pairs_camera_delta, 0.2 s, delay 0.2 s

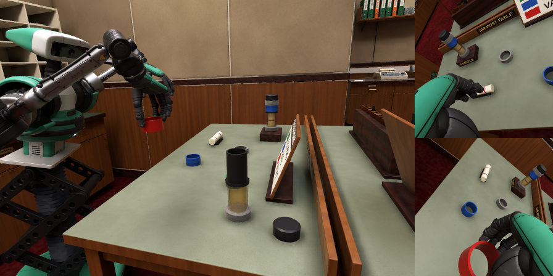R -162 -52 716, 6 96 27, 42 -27 87, 52, tips 15 12 124, 21 78 126, 4 80 125, -13 73 121, -28 75 109. L -213 -188 1081, 6 96 27, -99 8 -7, 96, tips 15 12 123, 21 -106 124, 4 -106 125, -13 -107 122, -28 -104 102. Base. Camera 1171, -6 -96 -27

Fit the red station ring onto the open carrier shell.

R: position x=+0 y=+0 z=+0 grip=-14 thumb thumb_x=+0 thumb_y=+12 thumb_z=-1 index index_x=-1 index_y=-7 index_z=-1 middle middle_x=+0 middle_y=-5 middle_z=-1 ring ring_x=+0 ring_y=-1 ring_z=+0 little little_x=+0 little_y=+0 little_z=+0 | L: position x=+0 y=+0 z=+0 | base forward=+27 left=-19 turn_left=+0.0
